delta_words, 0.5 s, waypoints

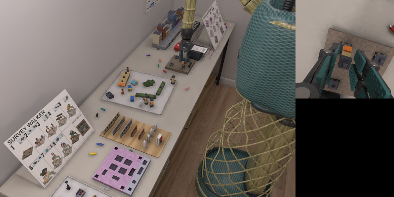R 276 1086 1688, 0 100 1, -90 0 43, 30. Base. Camera 1188, 0 66 75, 100 -1 0

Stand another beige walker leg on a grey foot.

R left 19 up 48 near 36 ccw 17 B500500500
